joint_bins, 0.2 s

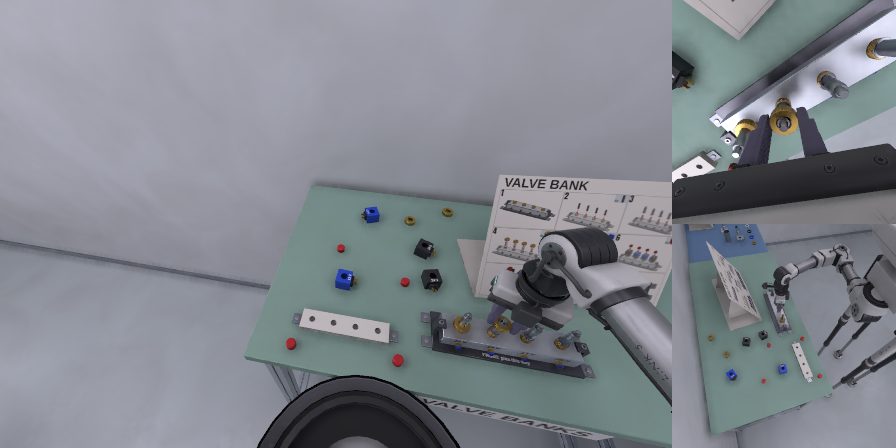R joints 103 89 -87 124 -89 93 -140, 540 -267 92, -1 0 -100, -34 -94 0, 31. Torso joints 673. Base. Camera 249 15 616, 68 13 -72, 19 -98 0

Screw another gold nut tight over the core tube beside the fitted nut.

128 126 124 128 124 126 94 47 128 128 128 128
